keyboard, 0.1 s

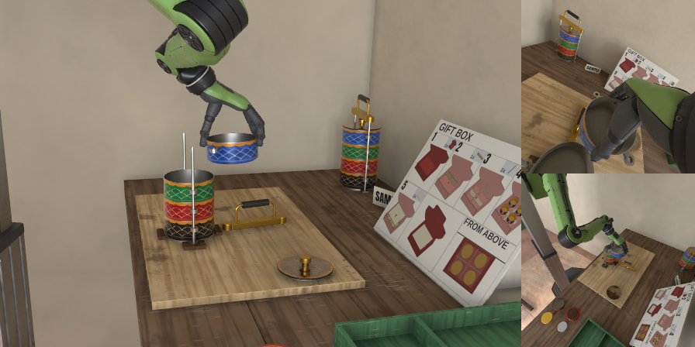R -55 288 1244, 4 99 11, 98 -6 21, 96, tips 13 -15 121, 21 105 125, 2 103 128, -14 101 123. Base. Camera 1322, 1 28 96, 100 -2 0

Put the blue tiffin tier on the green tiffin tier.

> a10 r8 w3 q4 x7
